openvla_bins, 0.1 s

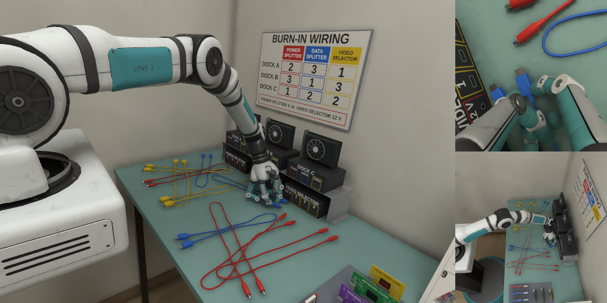R 158 180 921, 27 96 7, -69 14 71, 38, tips 0 28 100, 10 -1 142, 16 22 108, -16 22 108, -18 -5 146. Base. Camera 1305, 6 -93 -36

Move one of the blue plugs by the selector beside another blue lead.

128 125 126 128 128 128 62 128 128 128 128 128 128 128 128 128 128 128 128 128 128 128 128 128 128
